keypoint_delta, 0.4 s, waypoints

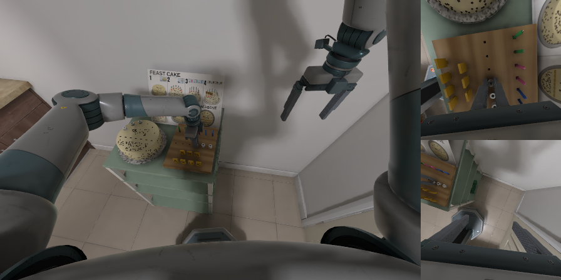R 322 380 381, 0 100 -1, 100 0 6, 128. L -76 670 463, 0 100 0, 16 0 99, 17. Base. Camera 713, 0 81 59, 100 0 0

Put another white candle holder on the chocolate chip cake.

R500500500500500500500500500 L500481500497500484502500517 B500500500
